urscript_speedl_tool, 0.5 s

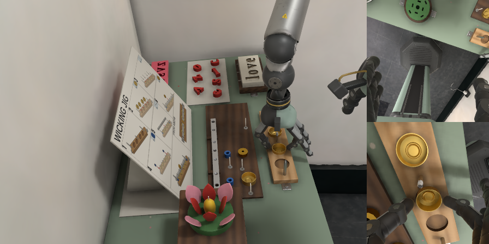R 177 764 791, 4 100 -1, 97 -4 -24, 40, tips 0 -29 145, 23 78 145, 0 29 146, -23 83 143. L 267 465 494, 0 100 0, -22 0 98, 126, tips 0 76 145, 23 -74 147, 0 -74 147, -23 -74 147. Base. Camera 800, -8 63 77, 99 12 0

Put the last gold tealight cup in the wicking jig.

speedl(in_tool([-0.133, -0.073, -0.066, 0.02, -0.01, 0.27]), a=5) # right
rq_move(159) # right
set_thumb([0.000, 0.003, 0.001]) # right
set_index([0.000, 0.038, -0.027]) # right
set_middle([0.000, 0.000, 0.000]) # right
set_ring([0.000, 0.028, -0.020]) # right
speedl(in_tool([-0.001, 0.000, 0.000, 0.00, 0.00, 0.00]), a=5) # left
rq_move(0) # left
set_thumb([0.000, 0.000, 0.000]) # left
set_index([0.000, 0.000, 0.000]) # left
set_middle([0.000, 0.000, 0.000]) # left
set_ring([0.000, 0.000, 0.000]) # left
set_base([0.000, 0.000, 0.000])
